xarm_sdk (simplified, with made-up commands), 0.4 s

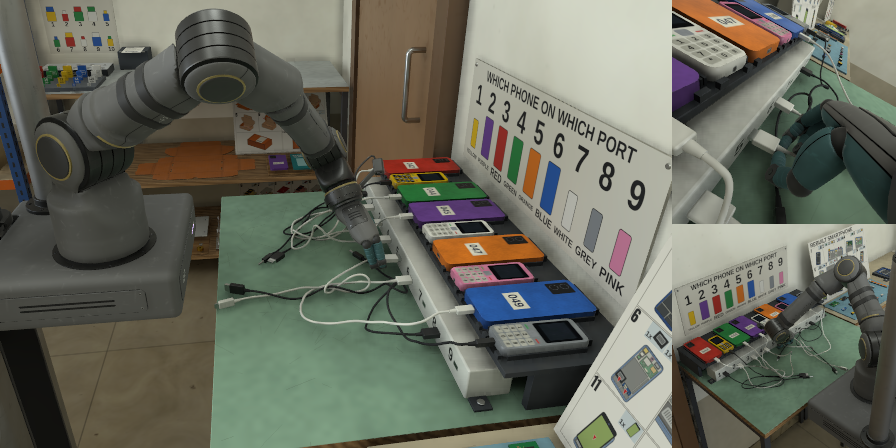R 493 -12 14, 37 1 -93, 1 -100 0, 0, tips 15 29 91, 16 45 93, 5 36 62. Base. Camera 297 -776 502, 14 88 -46, 99 -15 1
arm.set_servo_cartesian([493.4, -12.1, 14.5, -179.9, -22.0, 0.8])
arm.set_gripper_position(0)
arm.move_thumb(14.7, 29.5, 91.1)
arm.move_index(16.0, 45.4, 92.5)
arm.move_middle(5.4, 36.1, 61.9)
base.move(0.0, 0.0, 0.0)

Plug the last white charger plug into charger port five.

arm.set_servo_cartesian([504.4, -11.9, 16.2, -179.9, -22.0, 0.8])
arm.move_thumb(14.5, 34.9, 90.2)
arm.move_index(15.9, 46.7, 91.2)
arm.move_middle(5.4, 36.1, 62.0)
base.move(-0.1, 0.0, 0.0)
